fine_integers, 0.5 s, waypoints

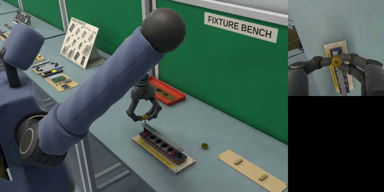R 543 -84 118, 0 0 -100, 99 -14 0, 17, tips 0 -22 158, 15 18 160, -15 17 160. Base. Camera -37 -1177 927, 41 77 -49, 87 -50 -5
54322,-8363,11781,23705,20592,-14,1740,0,-2227,15827,1517,1813,15992,-1517,1713,15970,0,0,0

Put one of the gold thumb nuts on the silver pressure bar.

54280,-8345,11436,23714,20597,-23,273,0,-1712,15625,1517,1329,15826,-1517,1407,15801,-3,-4,-2
